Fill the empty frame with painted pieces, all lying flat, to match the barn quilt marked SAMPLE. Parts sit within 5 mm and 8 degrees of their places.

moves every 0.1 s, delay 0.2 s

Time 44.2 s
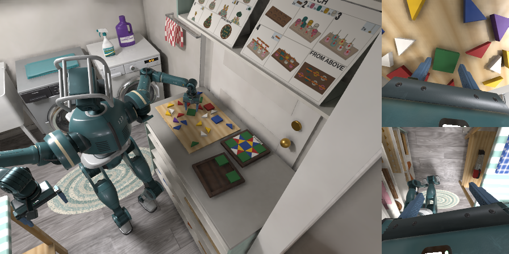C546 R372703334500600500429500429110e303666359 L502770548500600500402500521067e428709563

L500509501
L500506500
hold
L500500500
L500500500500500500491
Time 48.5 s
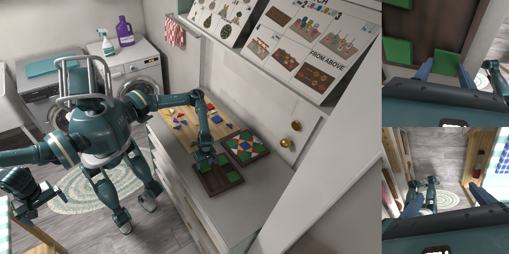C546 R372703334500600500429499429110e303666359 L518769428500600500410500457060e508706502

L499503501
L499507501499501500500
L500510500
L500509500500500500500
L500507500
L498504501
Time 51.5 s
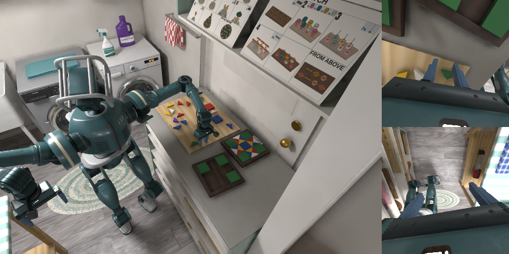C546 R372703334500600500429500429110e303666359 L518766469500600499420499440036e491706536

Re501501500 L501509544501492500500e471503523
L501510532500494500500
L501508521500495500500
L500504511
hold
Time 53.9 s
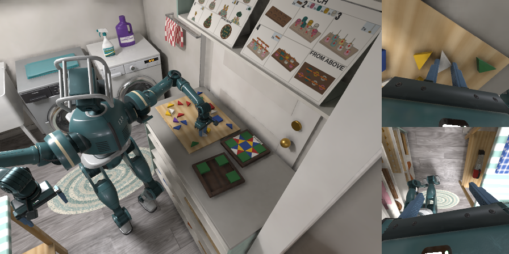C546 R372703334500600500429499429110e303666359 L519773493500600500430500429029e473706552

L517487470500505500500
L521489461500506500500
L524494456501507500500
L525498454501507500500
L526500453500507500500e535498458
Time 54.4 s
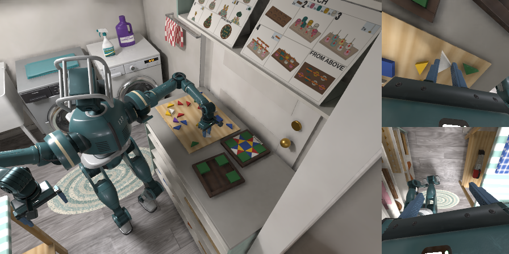C546 R372703334500600499429499429110e303666359 L526765481500600500425500434029e483706544

Re499498500 L526500452499506500500e530496456
L526500452499506499500e527497454
L526500453500506499500e523500452
L526501453500507499500e520500450
L526503453500507499500e516500448
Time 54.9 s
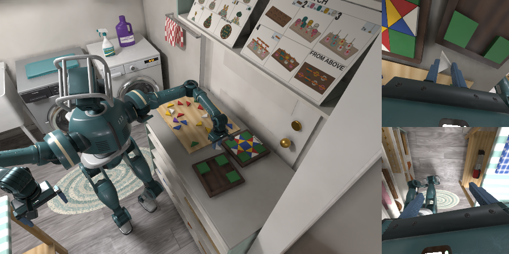C546 R372703334500600499429499429110e303665359 L539764456499600500417500444029e501706521

L524506457500507499500e512501451
L521509463500506499500
L515509474499505499500
L510508483499504500500
L506504492500503500500
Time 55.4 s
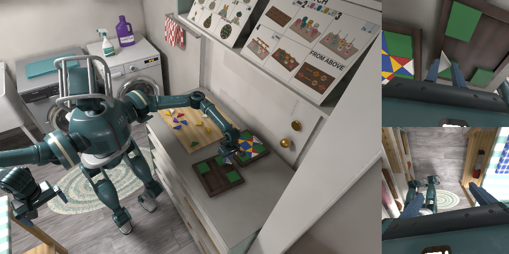C546 R372703334500600499429499429110e303666359 L551767433500600501411500454029e509706494

hold
L500500500500500499500
L500500501
hold
hold
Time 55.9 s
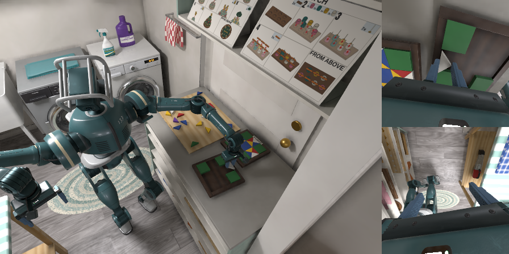C546 R372703334500600499429499429110e303666359 L554769428500600501409500458029e509707488

hold
L500502500499500500500
L500504501498500500500
L499508501
L499510500
L500509500
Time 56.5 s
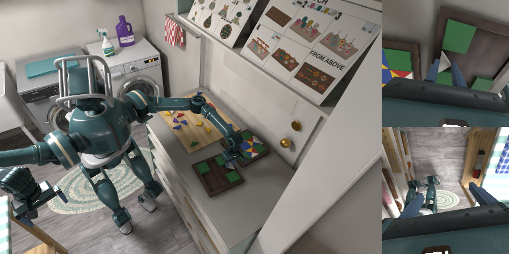C546 R372703334500600500429500429110e303666359 L554770429500600499409500458029e509708489

L501506500
L501504501
L501502501
hold
hold
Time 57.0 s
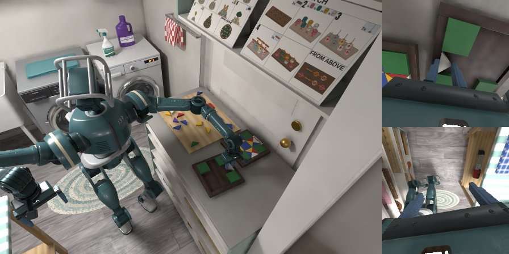C546 R372703334500600500429500429110e303666359 L554773429500600499409500458029e509709489

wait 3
L501501501
hold
hold
L500501501500500500504
hold
L500501500
hold
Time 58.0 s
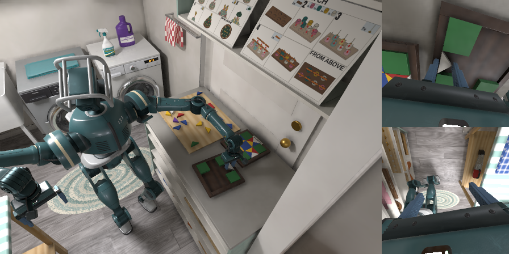C546 R372703334500600500429500429110e303666359 L554774429500600499409499458033e509709489

hold
hold
hold
L500499499
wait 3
L500495500
L499490502
L497487510
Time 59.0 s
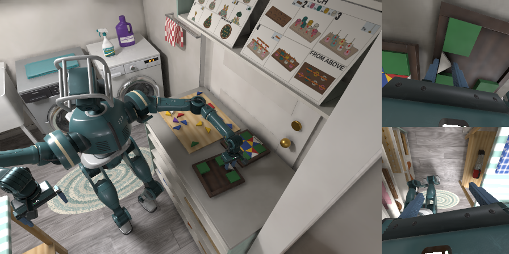C546 R372703334500600499429499429110e303666359 L554774429500600499409499458033e509709489

L494486521
L490487534500501500500
L487490544500501500503
L485494551
L485498554500501501500
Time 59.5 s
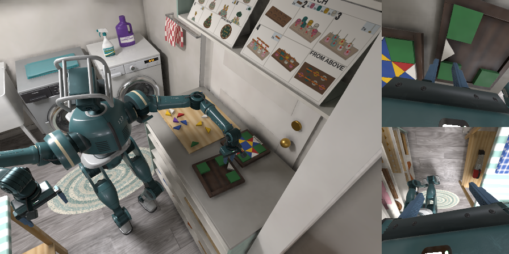C546 R372703334500600500429500429110e303666359 L552767437500600499409500458033e508707499

L484500555
L484501554
L484500554
L484500554501501501500
L483500555
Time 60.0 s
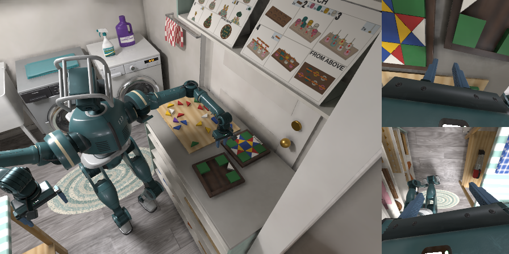C546 R372703334500600500429500429110e303666359 L544766465500600498409500459036e498707526

L484500554500501500500
L484500554500501500500e463501533
Re501502500 L484500554e463503529
L484500554500501501500e462502527
Re500500498 L484500554e462501523
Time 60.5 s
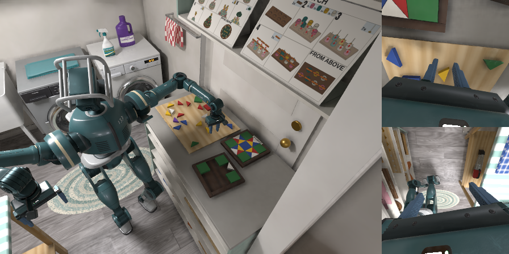C546 R372703334500600500429500429110e303666359 L536766494501600499408500461036e481706546

L484501554500501501500e463502519
L484500554501501500500
L484500555501501500500
L484500555
L485501554500501500500e470501508
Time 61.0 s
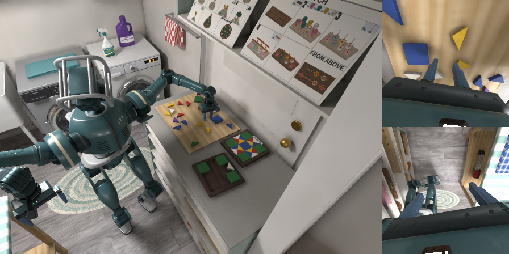C546 R372703334500600500429500429110e303666359 L527766523500600499407500462036e461707558

L485503553e472502507
L486507549e478503504
L487509542e483502503
L491509530501501500500e488501502
Re501502500 L494508520e494502501
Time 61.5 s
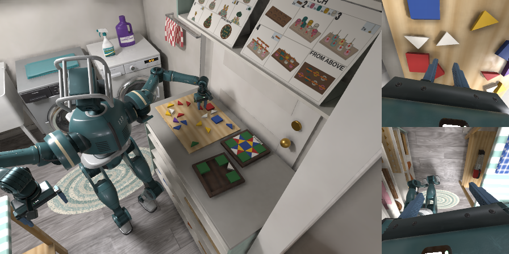C546 R372703334500600500429500429110e303666359 L519767551500600499407500464036e445707562

Re500497501 L497504510
hold
hold
hold
L501500500
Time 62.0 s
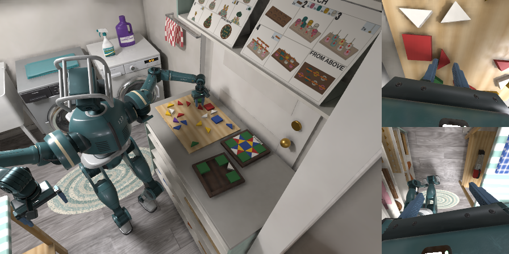C546 R372703334500600499429499429110e303665359 L516770561500600500406500465036e441707563

hold
L500502500
L500505500
L501508500
L501509501
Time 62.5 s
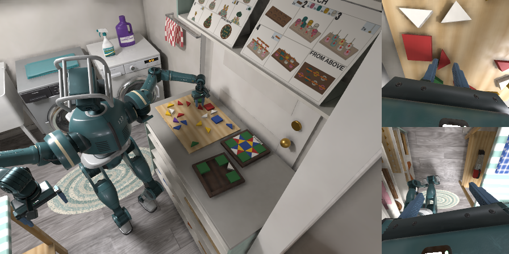C546 R372703334500600500429500429110e303666359 L517771561500600500406500465036e442707563

L500507500
hold
L500501500
hold
L500500500499500501491
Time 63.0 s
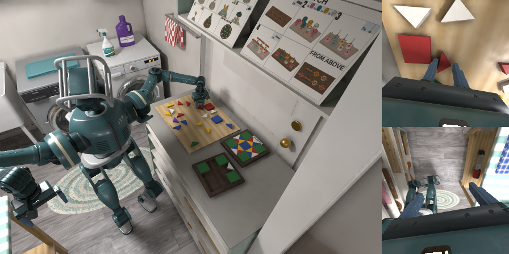C546 R372703334500600500429500429110e303666359 L517774561500600500406500465036e442708563

hold
L500500500500500500500
L500500500
hold
hold
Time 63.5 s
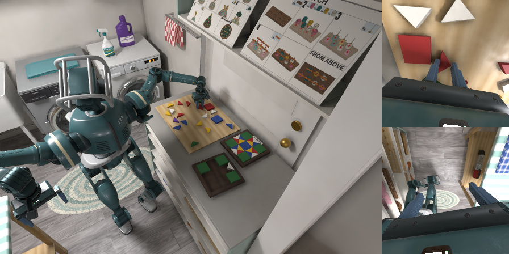C546 R372703334500600500429500429110e303666359 L517774561500600500406500465029e443708563

L500492500
L501484499500499500500e499500500
L502482490500495500500
L505485479500490500500
L509487466500485500500
L511489456500483500500
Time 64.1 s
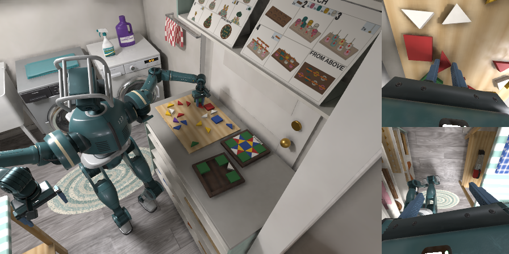C546 R372703334500600499429499429110e303666359 L517769559500600500408500462029e442708563

L513494450500482500500e522501495
L513498447500482500500e526502494
L514500446500482500500e529501492
L514500446500482500500e534499489
L514500446500481500500e535500487
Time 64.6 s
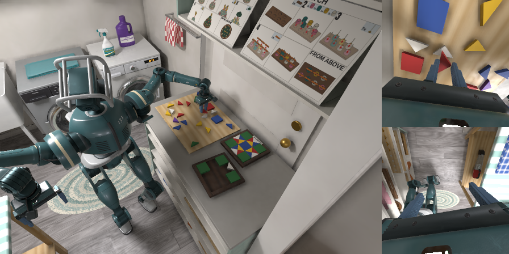C546 R372703334500600499429499429110e303666359 L523765536500600499423500436029e452707561

L513500446500481500500e536500484
L513500446500482500500e537501481
L513500446500482500500
L514500446500481500500
L514500446500481500500
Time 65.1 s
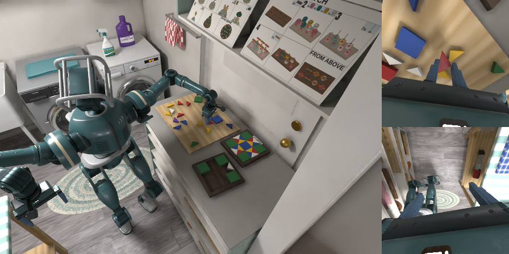C546 R372703334500600499429499429110e303666359 L530765508500600500448500415029e470706553

L514500446500482499500
L513500446500482499500
L513500447500482500500
L514500447500482500500
L514500446500482499500e528498458
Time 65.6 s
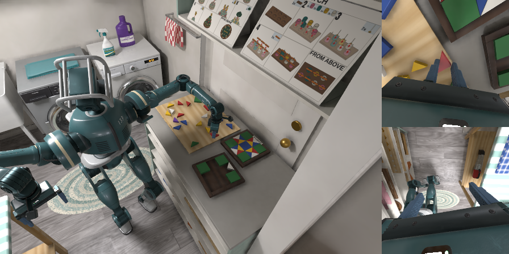C546 R372703334500600499429499429110e303666359 L537765479500600500479500402029e490706538

L514500446500482499500e526497455
L514500446500481499500e522499453
L513503447500481499500e519501451
L512505451500482499500e514501454
L510508458500483499500
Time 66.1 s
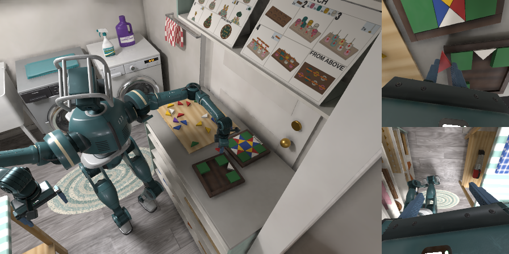C546 R372703334500600499429499429110e303666359 L544765450500600500513500401029e504706514

L508509470500485500500
L505507480499488500500
L503504491
L501501497500498499500
L500500500
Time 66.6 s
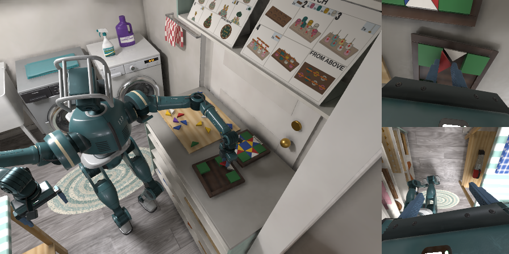C546 R372703334500600500429500429110e303666359 L549768431500600500541500409029e509707494

hold
hold
hold
L500501500499501500500
L500503500
L500505501
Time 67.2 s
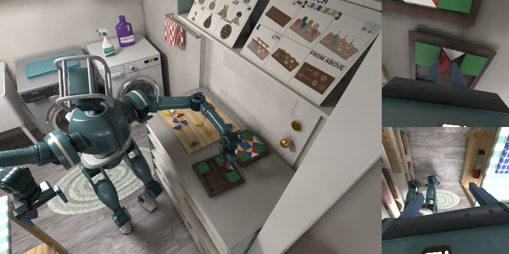C546 R372703334500600499429499429110e303666359 L549769430500600500542500409029e509708494

L500506501
L500506500
L500506500
L501504502
L503502503
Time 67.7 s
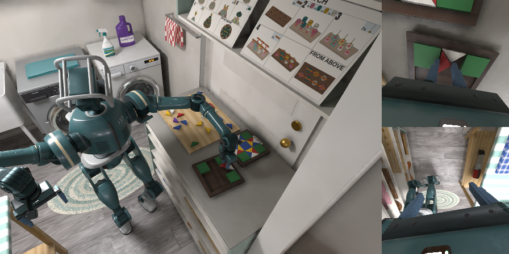C546 R372703334500600500429500429110e303666359 L549771430500600499542499409029e509709494

hold
hold
hold
L500500501500500500504
hold
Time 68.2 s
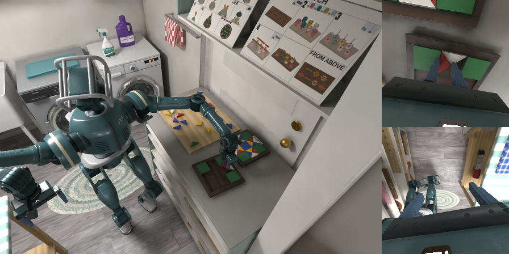C546 R372703334500600500429500429110e303666359 L549772431500600499542499409029e509709494

L500500500
hold
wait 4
L500495500
L500490502
L498488510500499500500
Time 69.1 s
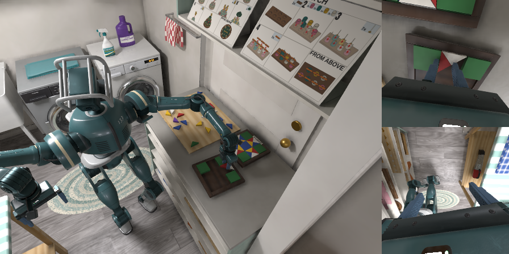C546 R372703334500600500429500429110e303666359 L549772431500600499542499409033e509709494

L495489520500498500500
L493490533500497500500
L491492543500497500503
L489495550500497500500
L488498552500497500500
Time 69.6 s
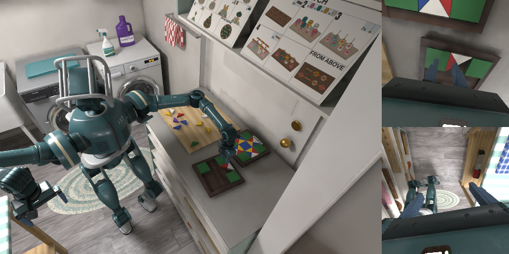C546 R372703334500600500429500429110e303666359 L548767439501600499544499410033e507707503

L488500553500497501500
L489501553500497501500
L489501553501497501500
L488500553501496501500
L488500553500496501500
